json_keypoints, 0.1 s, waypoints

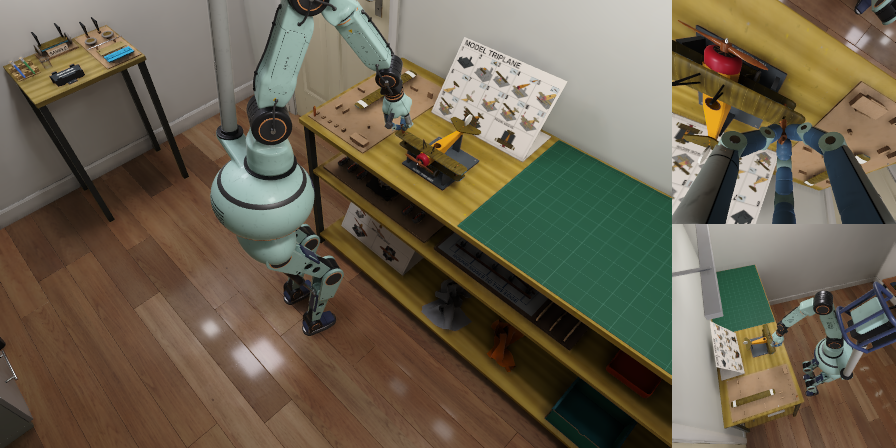R 401 -80 958, 29 6 -95, -16 99 1, 5, tips 0 -11 146, 9 5 146, -9 5 146. Base. Camera -410 -1110 2016, 30 57 -77, 86 -51 -4
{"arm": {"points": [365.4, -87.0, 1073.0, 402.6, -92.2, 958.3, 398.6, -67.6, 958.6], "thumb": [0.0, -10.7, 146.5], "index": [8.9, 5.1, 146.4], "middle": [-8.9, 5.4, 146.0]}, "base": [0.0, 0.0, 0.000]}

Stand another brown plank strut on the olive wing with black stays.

{"arm": {"points": [368.1, -83.7, 1069.4, 403.4, -89.1, 954.4, 400.2, -69.4, 954.3], "thumb": [0.0, -5.3, 144.0], "index": [3.3, 1.6, 143.3], "middle": [-4.3, 2.9, 143.5]}, "base": [0.2, 0.0, 0.000]}
